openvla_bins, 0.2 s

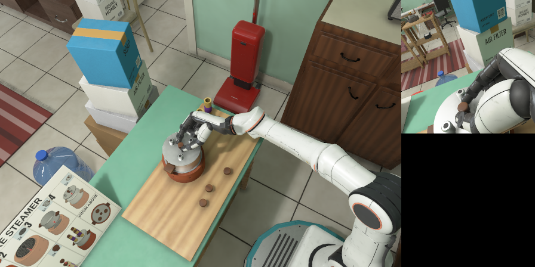R -68 37 1024, -64 67 36, -50 -73 46, 5, tips 21 47 176, 23 83 178, 9 64 89, -14 61 79, -31 59 72. Camera 1090, -5 -50 -87

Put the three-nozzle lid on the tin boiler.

127 129 129 128 128 128 8 124 108 134 125 147 136 128 128 128 128 128 128 128 128 128
